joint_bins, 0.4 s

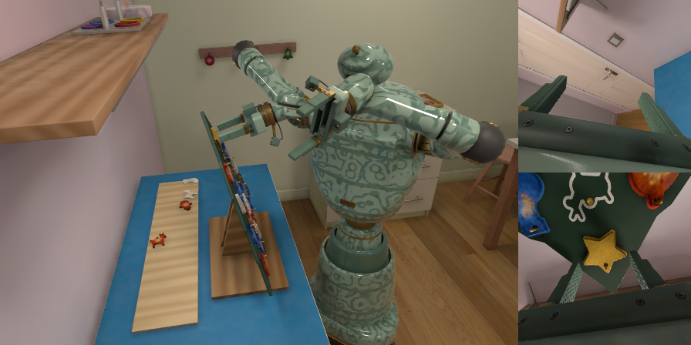R joints 156 26 -125 121 -159 132 72, 515 -249 452, 68 -68 -29, 71 71 0, 73. L joints 124 30 -80 101 66 -85 -158, 629 76 562, 97 -17 -16, -20 -29 -94, 110. Torso joints 279. Base. Camera 1218 430 862, -68 -54 -49, -60 80 -4

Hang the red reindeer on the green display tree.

139 171 168 146 161 110 104 169 128 127 128 127 128 128 128 255 128 128 128 128
